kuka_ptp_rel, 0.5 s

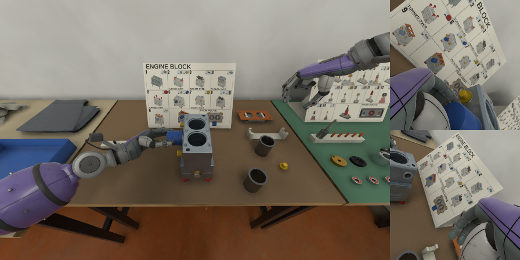R joints 129 72 -85 93 108 -70 -24, 531 -317 1042, 0 0 -100, 71 71 0, 38, tips 15 20 124, 24 73 125, 6 74 125, -10 40 66. L joints 47 62 -41 120 103 -11 56, 470 79 940, 2 -100 -1, -95 -2 30, 42, tips 15 -19 124, 24 -76 125, 6 -76 125, -10 -43 56. Torso joints 383. Base. Head 0 45. Camera 183 1 1265, 71 0 -71, 0 -100 0

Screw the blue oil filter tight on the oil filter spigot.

R: PTP_REL {A1 -0.01, A2 -0.14, A3 -0.04, A4 0.03, A5 -0.11, A6 0.04, A7 0.17}
R: GRIP(38.7)
L: PTP_REL {A1 -16.29, A2 -27.67, A3 27.27, A4 -8.55, A5 14.17, A6 -21.22, A7 -52.63}
L: GRIP(26.5)
L: SET_thumb({thumb_x 0.3, thumb_y -0.9, thumb_z -0.3})
L: SET_middle({middle_x 0.8, middle_y -0.1, middle_z -0.1})
